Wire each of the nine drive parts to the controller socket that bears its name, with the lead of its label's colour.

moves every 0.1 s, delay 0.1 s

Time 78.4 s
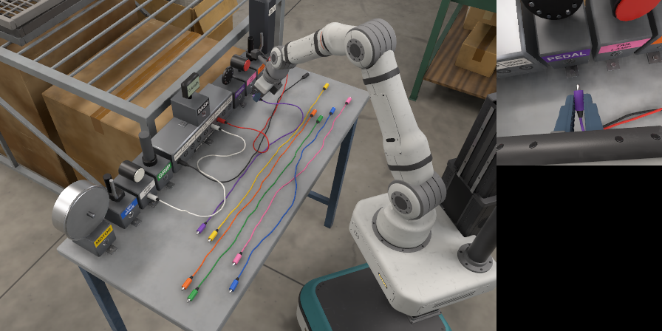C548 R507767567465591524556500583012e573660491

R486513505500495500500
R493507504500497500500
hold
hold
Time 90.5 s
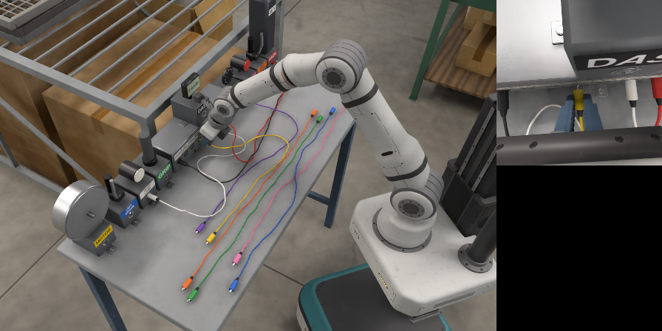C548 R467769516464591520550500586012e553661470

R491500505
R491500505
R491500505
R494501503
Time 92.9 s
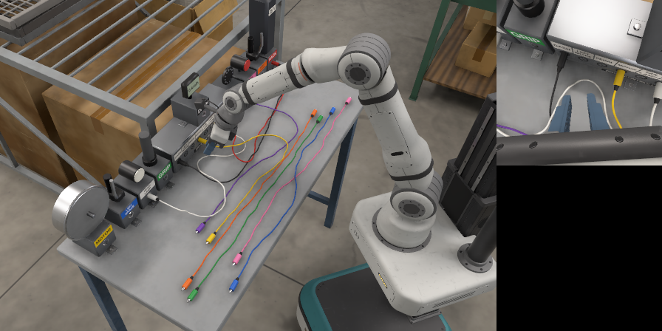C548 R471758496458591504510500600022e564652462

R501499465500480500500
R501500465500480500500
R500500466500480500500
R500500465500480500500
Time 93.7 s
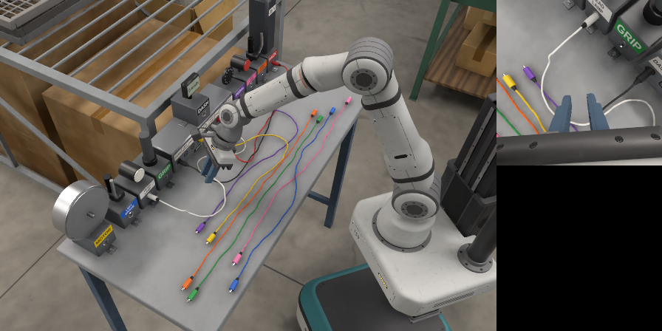C548 R471758467463591481455500590022e564651456

R499505465500480500500
R499505465500480500500
R499506466499480500500
R499506466500481500500
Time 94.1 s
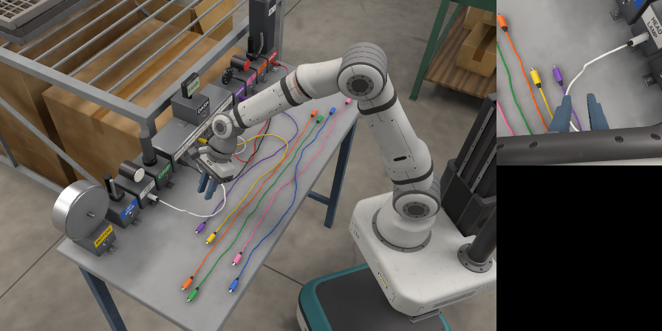C548 R471760453469591472432500573022e561652453

R498510468500481500500
R497514472500482500500
R496517480499486500500
R497515488499491500500
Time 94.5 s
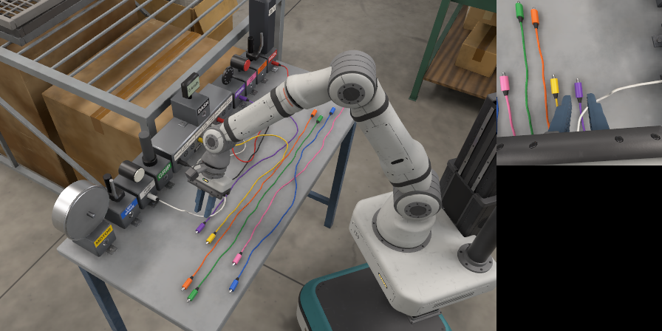C548 R470765441478591465415500553022e556655450

R499510494
R499504498500499500500
hold
hold
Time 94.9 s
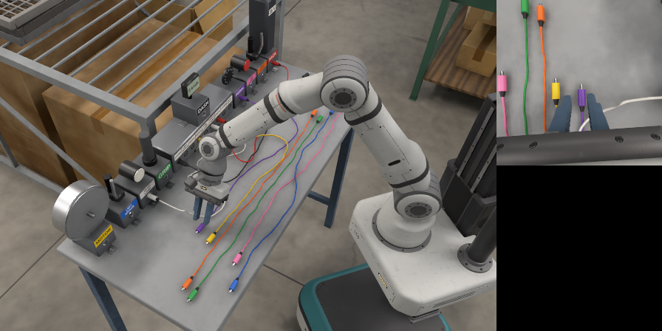C548 R469769439480591463413500548022e552657450

R499505500500502500500
R497511500500503500500
R497514500500503500500
R498512500500503500500
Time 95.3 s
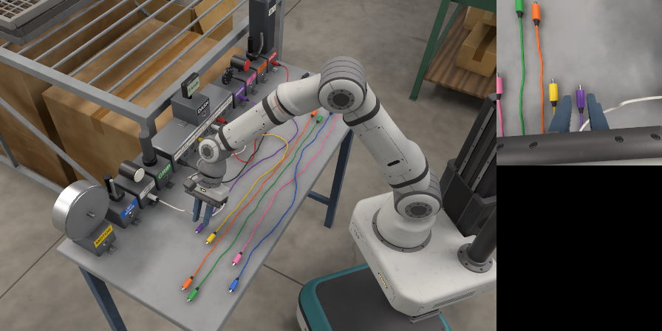C548 R468771439479591464414500551022e551658450

R500509500
R500508500
R499508500
R500508500
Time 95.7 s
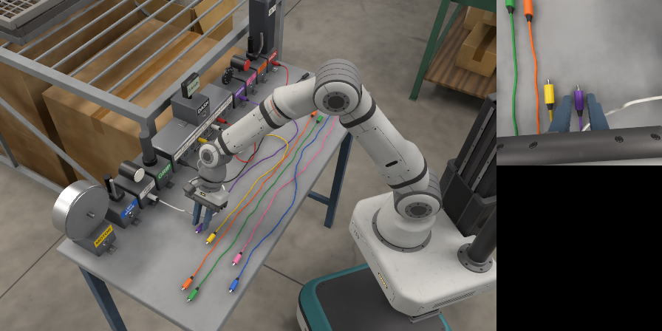C548 R468775439478591464415500553022e549660450

hold
hold
R500500500
R500500500500500500478
hold
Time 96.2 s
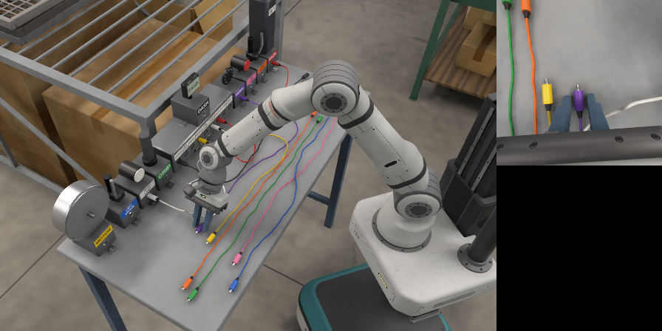C548 R468777439478591464415500553022e548661450

hold
hold
hold
hold
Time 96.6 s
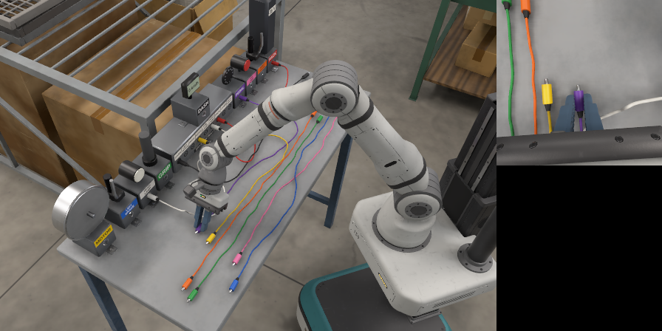C548 R468777439478591464415500553012e547661450

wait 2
R500491500500503500500
R499481502500506500500
R498471507500511500500
R496469513500515500500
R494472520500518500500
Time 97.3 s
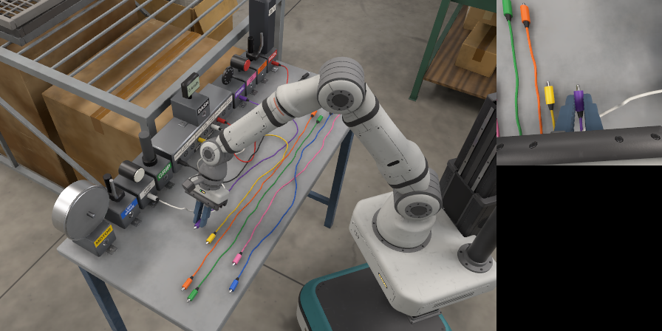C548 R467771440475591466420500559012e552658449

R493478524500519500500
R492484528500520500500
R493488530500520500500
R496491531500520501500
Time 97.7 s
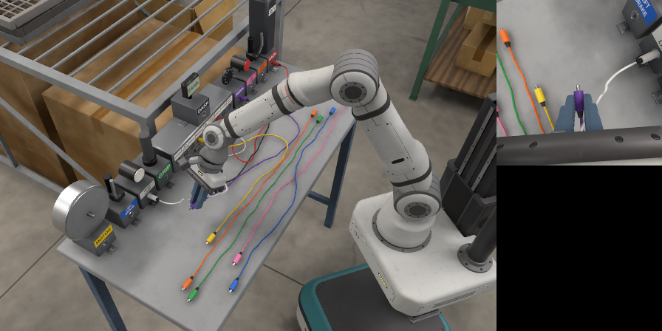C548 R465761449467591474438501578012e557654451

R499494531501519501500
R501497531501519500500
R502499532500519500500
R504500532500520500500
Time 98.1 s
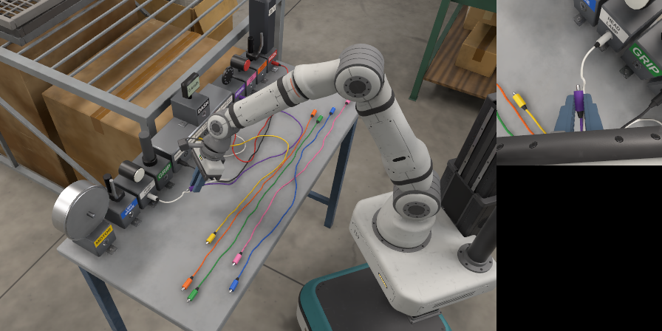C548 R464759461461591484462500592012e560653453

R506501532500520500500
R506502532501519500500
R507503533500519500500
R508503533500519500500
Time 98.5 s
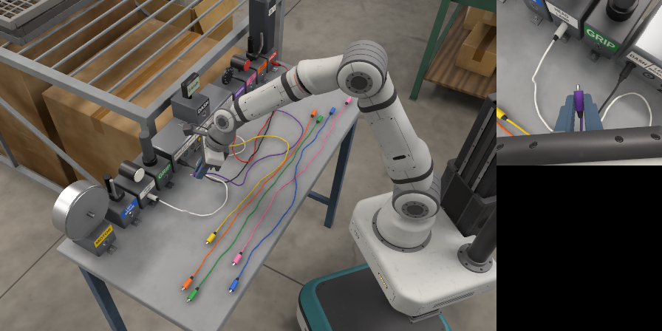C548 R465759474458591495488500599012e562652456

R509504532500519500500
R509504532500519500500
R509505532500520500500
R507506532500520500500
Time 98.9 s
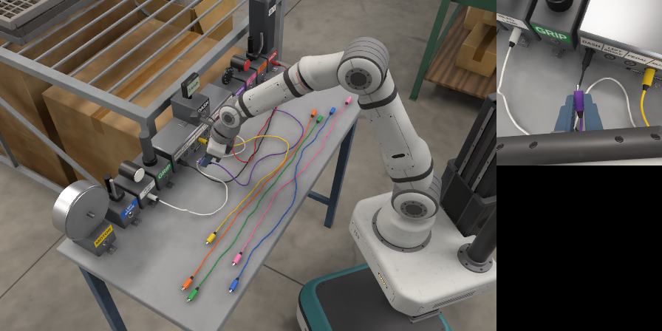C548 R469761488458591506515501599012e563652458

R504508531501519500500
R498511528501516500500
R493514523500514500500
R489514516500510500500
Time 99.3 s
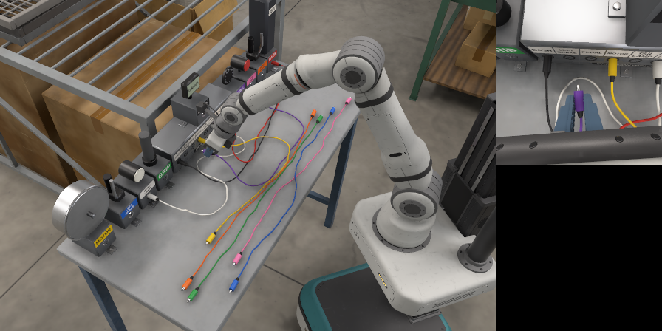C548 R470764500461591517540500591012e560654462

R488512510500506500500
R492507505500503500500
R497503502
hold
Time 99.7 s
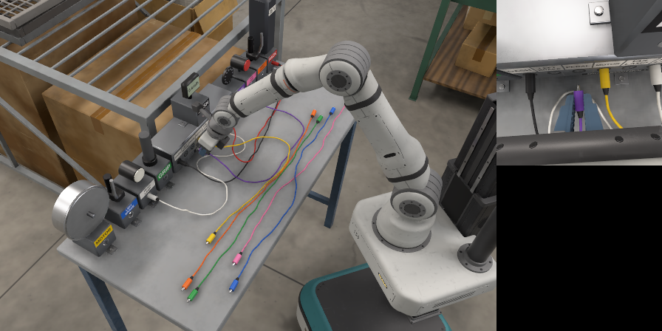C548 R466769505464591521550500587012e554659464

hold
R496500503
R493500506
R491500507500500499500
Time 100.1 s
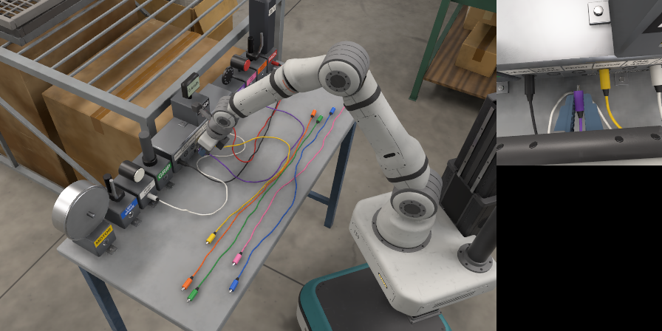C548 R466769506463591521550500587012e554659465

R492500505
R493499504
R495500503
R495499504
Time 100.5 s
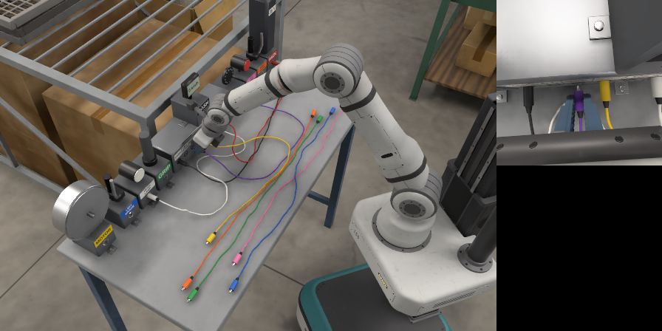C548 R462769508464591521550500587012e552661466

R494499504
R493499504
R492499504500500501500
R490499505
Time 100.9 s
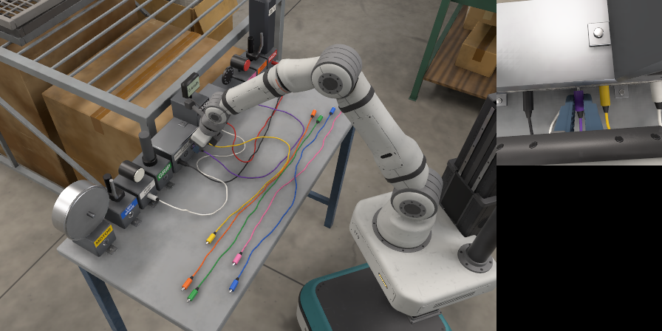C548 R461769509465592520550500587012e550662467

R490500506
R494500503
R497500501
R500500500
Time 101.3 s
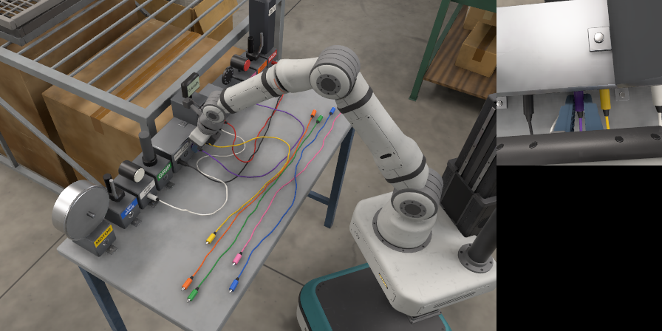C548 R460769509466592520550500587012e550663467

R501500499
R502500498
hold
hold
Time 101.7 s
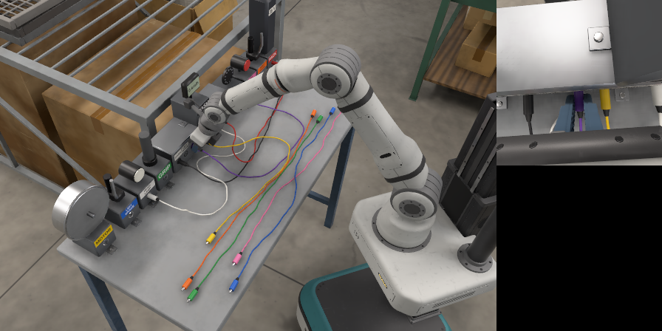C548 R460769509464591521550500587012e550662467

R500499500500500500500
hold
hold
hold
R501499500500500500510
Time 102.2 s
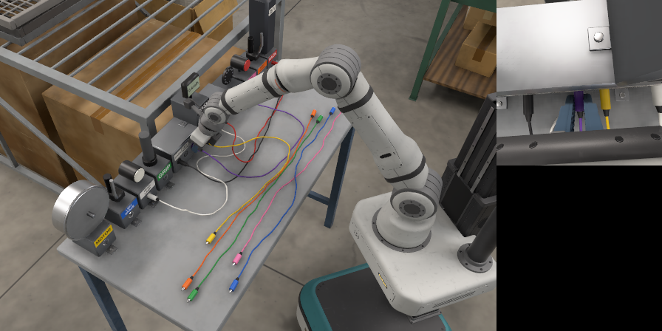C548 R460769509464591521550500587012e550662467

hold
hold
hold
hold
R503494497500499500500
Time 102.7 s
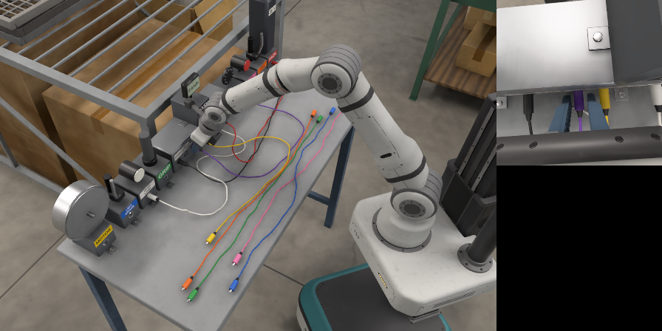C548 R460769509464591521550500587022e551662467

R508485494500497500500
R513477486500492500500
R515474478500486500500
R513480470500482500500
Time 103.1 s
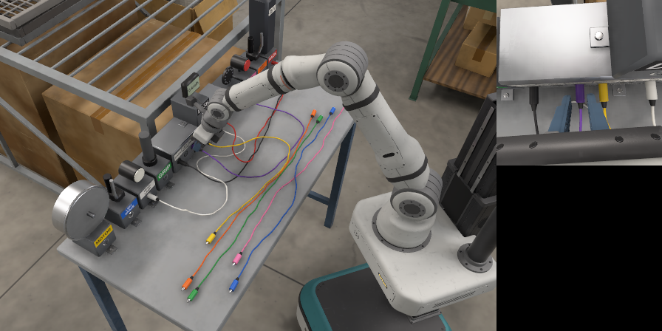C548 R463764507463591519546500589022e555659465

R510489467500481500500
R507496465500481499500
R506497465500480499500
R507498465500480500500
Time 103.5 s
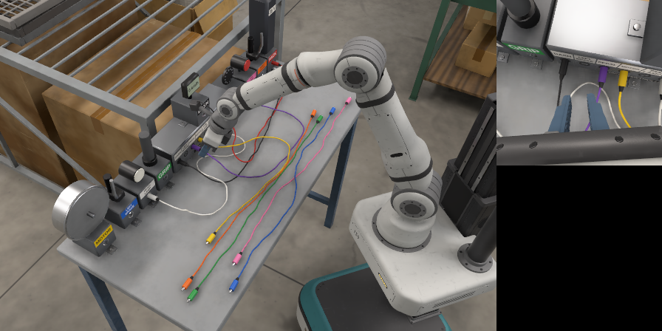C548 R468758494459591509521500598022e562653460

R507498465500480500500
R507499465500480500500
R506499465499480500500
R506500465499480500500
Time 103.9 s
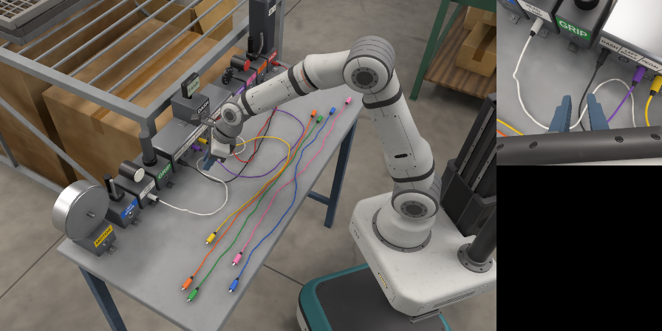C548 R470758479458591498493499600022e566650456

R506501465500480500500
R506501464500480500500
R506502465500480500500
R506503465500480500500
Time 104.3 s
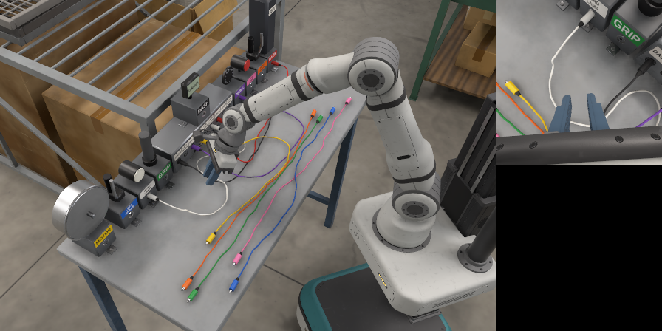C548 R473758465461591486466499594022e567649453

R506504465500480499500
R505504465500480499500
R505505465499480500500
R505505465499480500500
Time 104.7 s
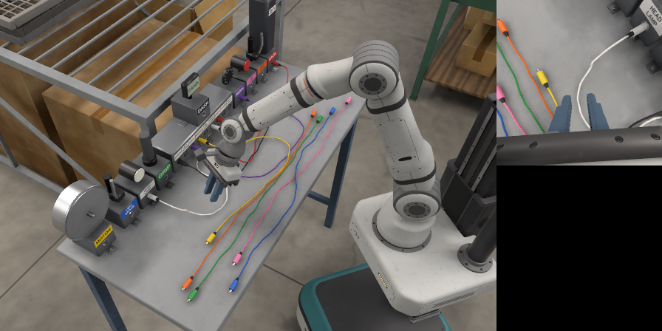C548 R475759451467591476441500581022e566649450

R506506465499480500500
R504509468500480500500
R502514471500481500500
R499516478500485500500
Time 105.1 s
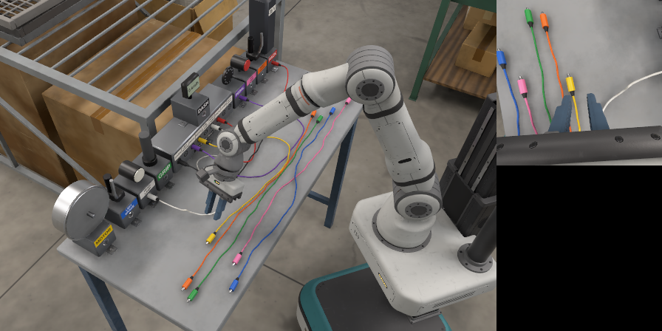C548 R477762437474591467421500561022e563650447

R498516485499490500500
R498511493500495500500
R499505498500498500500
hold
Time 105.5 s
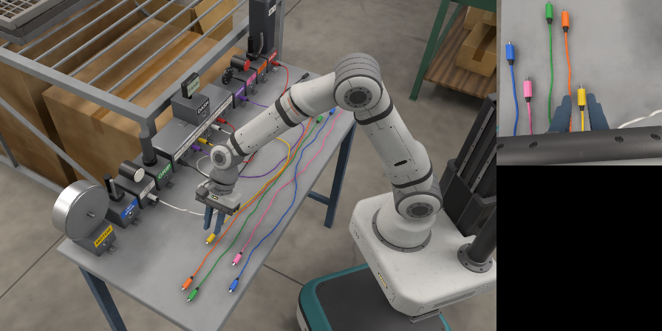C548 R477768430480591463412500547022e557654445

hold
hold
hold
R498505500500502500500
R497511500500503500500
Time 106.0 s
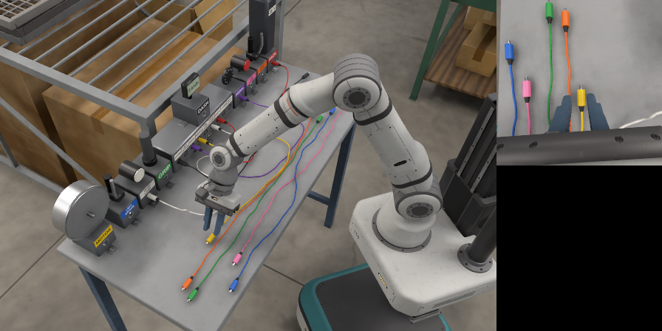C548 R477768430480591463412500547022e557654446

R497514500500503500500
R498512500500502500500
R498510500500502500500
R499508500
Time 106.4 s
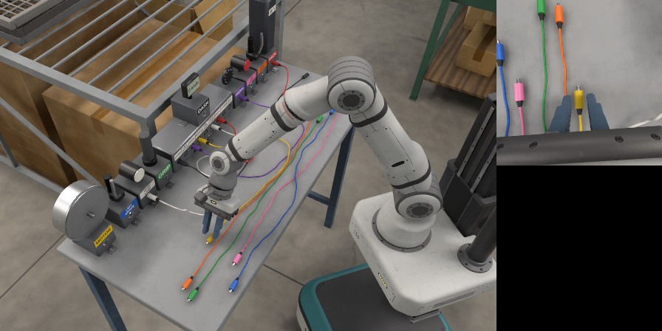C548 R476773430479591464414500550022e554656446

R500508500
R500507500
R500505500
hold
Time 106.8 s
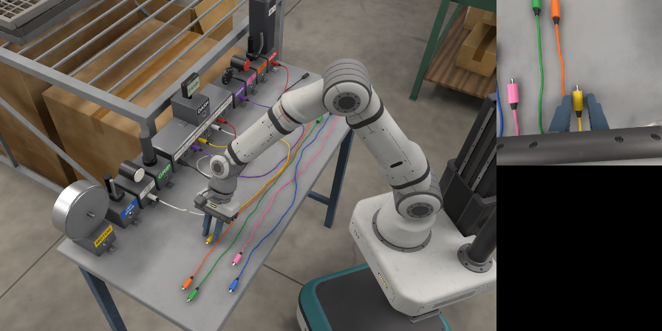C548 R475776430479591464414500551022e552657446

R500501500500500500478
hold
hold
hold
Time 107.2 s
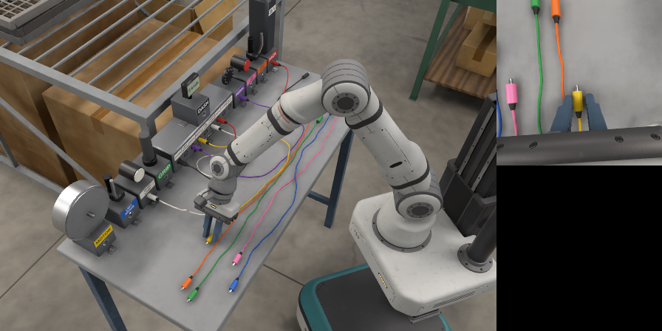C548 R475777430479591464414500551014e552657446

hold
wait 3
R500490500500503500500
R499481500500507500500
R494473498500512501500
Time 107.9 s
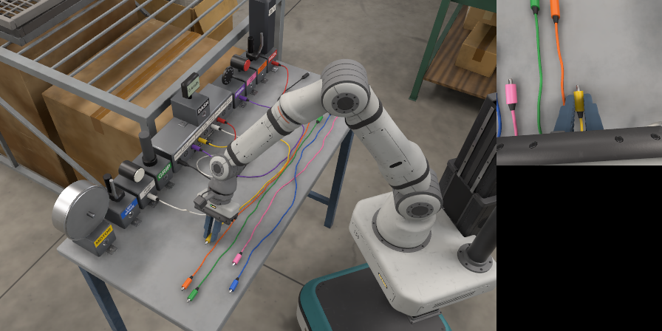C548 R475776430478591464415500552012e552657446

R488473497500516501500
R481476495500518500500
R477480494500519500500
R474486494499519500500
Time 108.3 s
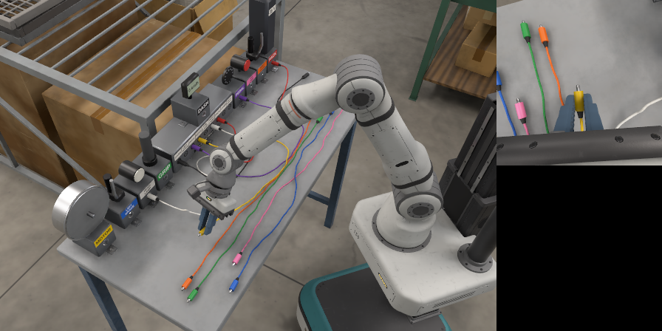C548 R471765429471591470427500568012e558653443

R473489493499520501500
R473491493500520501500
R472492493500520500500
R472494493500520500500
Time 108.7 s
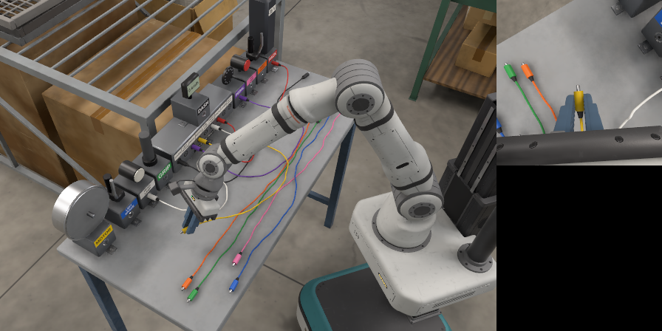C548 R460761426464591478449500586012e557654440

R472496492499520500500
R473498491500520501500
R473499492500520501500
R472501492500520501500
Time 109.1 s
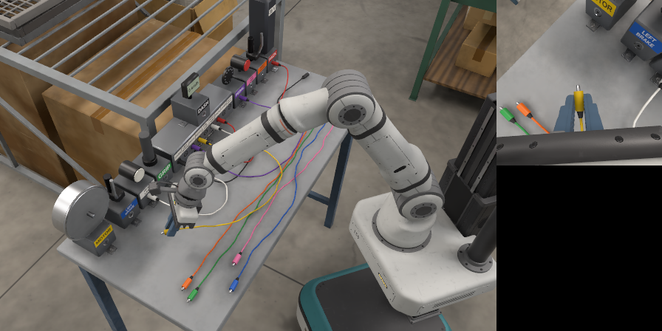C548 R449759423459591489474500597012e551658436

R472503491499520500500
R473505491499520500500
R473506491500520500500
R473507491500520500500
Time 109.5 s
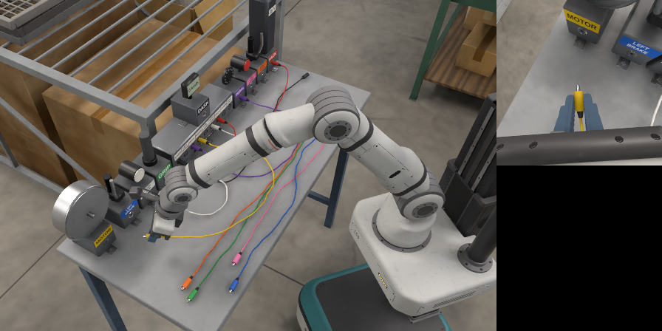C548 R437760420458591501502500600012e544665431

R473507490500519501500
R473509492500519501500
R473510494500519501500
R474513498499517500500
